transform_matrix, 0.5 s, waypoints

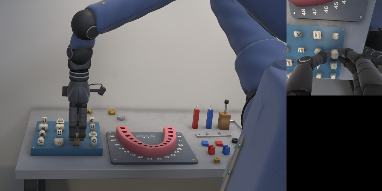R 670 -437 869, 1 -1 -100, -44 90 -1, 18, tips 0 -20 177, 15 19 178, -15 20 178. Base. Camera 94 777 1420, 27 -92 -30, -95 -31 7
matrix: -0.900 -0.437 0.012 0.670 -0.437 0.900 -0.007 -0.437 -0.008 -0.011 -1.000 0.869; gripper: 0.018; thumb: 0.000 -0.020 0.177; index: 0.015 0.019 0.178; middle: -0.015 0.020 0.178
base: 0.000 0.000 0.000

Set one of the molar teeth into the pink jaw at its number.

matrix: -0.986 -0.166 0.007 0.650 -0.166 0.986 -0.005 -0.469 -0.006 -0.006 -1.000 0.928; gripper: 0.003; thumb: 0.000 -0.013 0.175; index: 0.015 0.014 0.176; middle: -0.015 0.014 0.176
